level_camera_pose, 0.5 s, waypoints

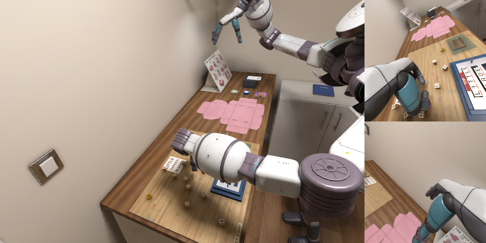R 239 269 1203, 0 100 0, -98 0 18, 119, tips 21 -14 152, 30 130 154, 6 130 155. L 8 709 670, 4 100 -8, -9 -8 -99, 10, tips 24 -37 133, 26 -80 135, 9 -55 92. Base. Camera 1644, -5 56 83, 100 8 0
R560567551500600500402500518119t500500500i500500500m500500500 L502677417504600492491492401010t500500500i500500500m500500500 B500500500

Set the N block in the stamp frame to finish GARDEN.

L483677421503600498565497424010
